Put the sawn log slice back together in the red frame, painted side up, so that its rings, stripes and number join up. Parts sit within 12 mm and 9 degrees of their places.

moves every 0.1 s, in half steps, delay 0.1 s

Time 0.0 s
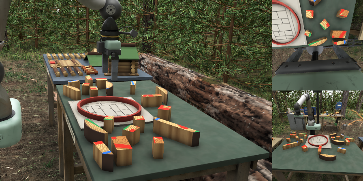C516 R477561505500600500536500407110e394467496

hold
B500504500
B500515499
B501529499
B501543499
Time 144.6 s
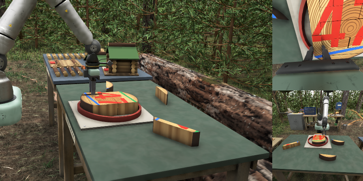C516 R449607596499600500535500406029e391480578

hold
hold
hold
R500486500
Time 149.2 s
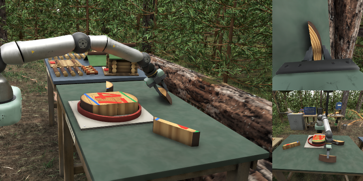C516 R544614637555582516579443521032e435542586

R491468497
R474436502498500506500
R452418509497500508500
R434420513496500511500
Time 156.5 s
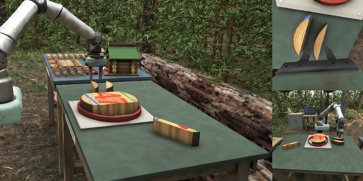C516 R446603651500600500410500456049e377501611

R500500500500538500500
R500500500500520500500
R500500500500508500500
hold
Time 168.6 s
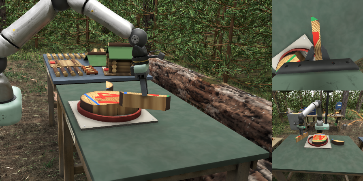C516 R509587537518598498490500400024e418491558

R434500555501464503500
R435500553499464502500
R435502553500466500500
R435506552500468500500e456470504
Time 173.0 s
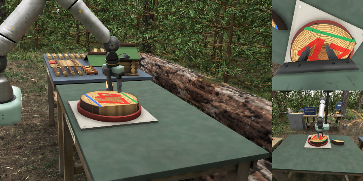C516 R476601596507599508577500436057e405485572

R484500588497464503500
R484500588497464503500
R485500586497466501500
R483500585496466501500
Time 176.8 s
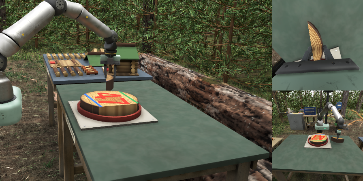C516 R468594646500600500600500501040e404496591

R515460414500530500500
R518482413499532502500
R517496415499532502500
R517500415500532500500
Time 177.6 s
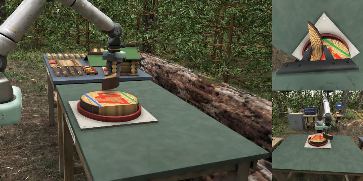C516 R475587608500600501589500455040e402485575

R516500417498532499500e502492475
R518500413498530499500e505492474
R517498415500530500500
R515498414499532502500
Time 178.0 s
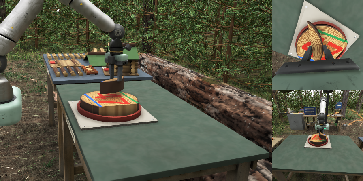C516 R479587589500600500576500435040e402483570

R517500415500532500500
R517500415500530500500
R515500414500530500500
R517500415500532500500
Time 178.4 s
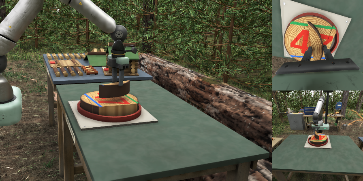C516 R482587570500600500558500419040e405482564

R516506417500530500500
R516510423498528499500
R512510443498522499500
R506506464500514500500
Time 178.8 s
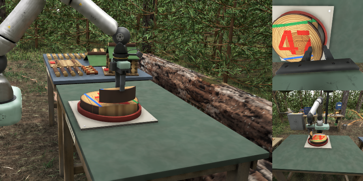C516 R486589553500600500539500408040e409484560

R504502482
R502500494
hold
hold
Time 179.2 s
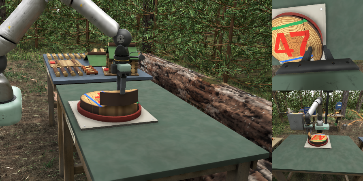C516 R486590550500600500535500406040e409484559

hold
R499512502
R499528504502500501500
R498544506
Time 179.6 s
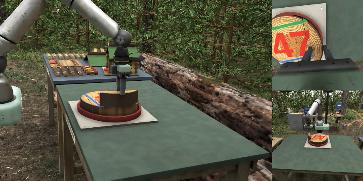C516 R486593550500600501535501406040e411485559

R498550506
R498548506e521520514
R499542504
R499530502
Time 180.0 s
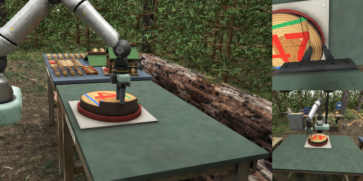C516 R486603551500600501535501406040e415489561

R500520500
R500510500
R500506500
hold
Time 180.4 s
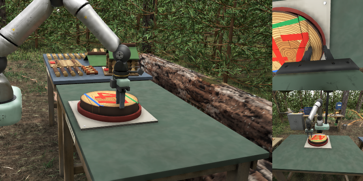C516 R486606551500600501535501406040e417490561

hold
hold
R500500500500500500510
hold
hold
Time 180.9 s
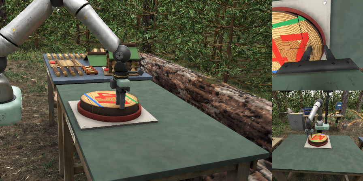C516 R486607551500600501535501406050e417491561

hold
R500486500
R500462500
R497440501
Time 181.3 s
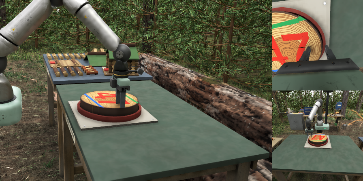C516 R486603551500600501535501406050e415489561

R494426504
R485420514499500502540
R470420530499500502540
R457420544500500500540
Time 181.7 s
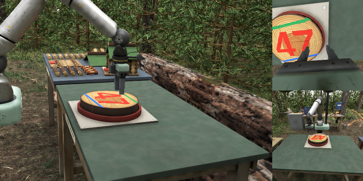C516 R482586554500600501535501406089e405481560

R451422551500500500522
R450438552
R450462552
R450482552
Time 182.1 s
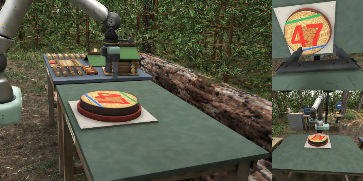C516 R471572566500600501535501406110e391473560

R451494551498500499500
R460500543
R470500530
R484500516
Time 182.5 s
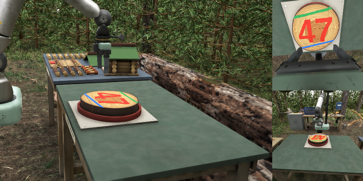C516 R463572575500600500535500406110e384471559

hold
hold
hold
hold
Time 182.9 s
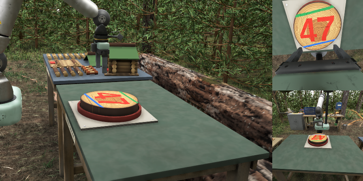C516 R462572576500600500535500406110e383470559

hold
hold
hold
hold
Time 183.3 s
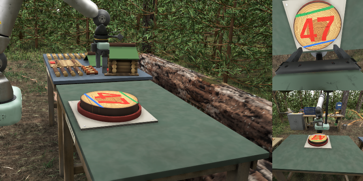C516 R462572576500600500535500406110e383471559

hold
hold
hold
hold
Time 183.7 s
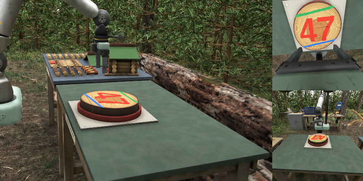C516 R462572576500600500535500406110e383471559

done
